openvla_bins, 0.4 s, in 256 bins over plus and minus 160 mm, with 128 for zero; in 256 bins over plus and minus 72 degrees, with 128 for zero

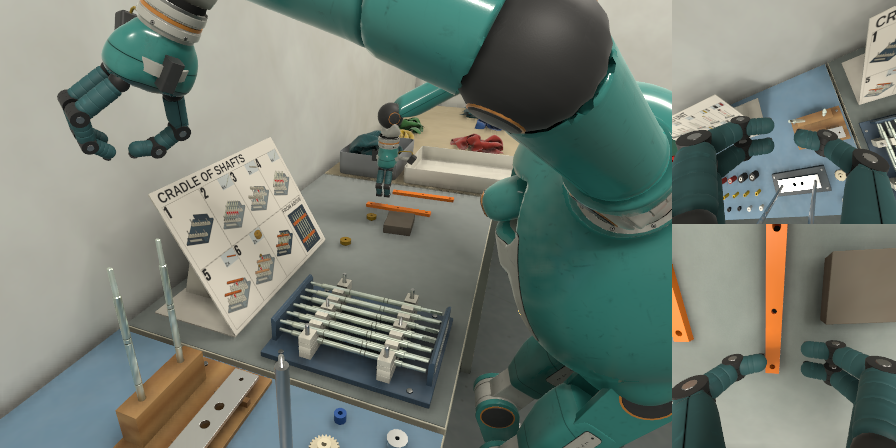R 149 -91 1339, -1 89 45, -27 43 -86, 33, tips 0 -26 129, 12 24 131, -12 24 131. L -239 -76 484, -52 75 40, 63 1 78, 19, tips 0 18 129, 12 -17 131, -12 -17 130. Base. Camera 554, 1 -90 -43

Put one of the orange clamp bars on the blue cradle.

128 128 128 128 128 128 66 128 128 128 128 128 128 128 128 128 128 128 128 128 128 128 38 128 128 128 128 128 128 128 128 128 137 155 115
